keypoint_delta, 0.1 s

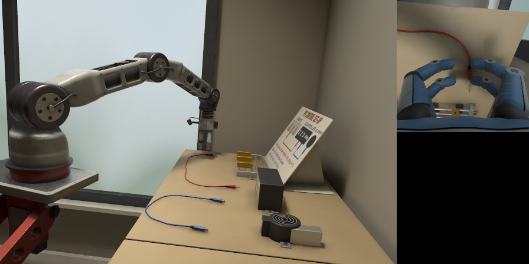R 50 367 1507, -2 100 -1, 3 1 100, 26, tips 18 -21 131, 18 21 131, -18 21 131, -18 -21 131. Base. Camera 403, 1 19 98, 100 -6 0

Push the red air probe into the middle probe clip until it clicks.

R502502505501499496499499505t500500500i500500500m500500500r500500500 B500500500
